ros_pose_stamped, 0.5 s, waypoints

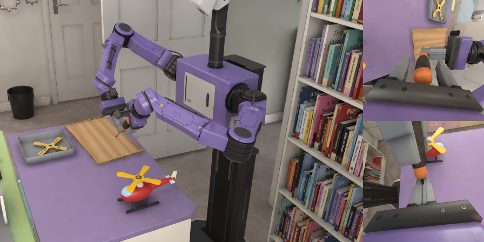R 448 -77 207, 0 67 -75, 100 -2 -2, 5. L 451 -23 255, 0 -71 -71, -22 -69 69, 62. Base. Camera 1111 1177 939, -55 -71 -44, -81 59 4
right_pose: {position: {x: 0.4482, y: -0.0770, z: 0.2068}, orientation: {x: -0.670, y: -0.652, z: -0.247, w: 0.257}}
right_gripper: {position: 0.0051}
left_pose: {position: {x: 0.4510, y: -0.0232, z: 0.2554}, orientation: {x: 0.918, y: -0.100, z: 0.043, w: 0.381}}
left_gripper: {position: 0.0624}
base: {forward: 0.0000, left: 0.0000, turn_left: 0.000}

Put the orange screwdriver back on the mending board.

right_pose: {position: {x: 0.4478, y: -0.0981, z: 0.1926}, orientation: {x: -0.669, y: -0.659, z: -0.239, w: 0.247}}
right_gripper: {position: 0.0001}
left_pose: {position: {x: 0.4503, y: 0.0478, z: 0.3249}, orientation: {x: 0.918, y: -0.100, z: 0.043, w: 0.382}}
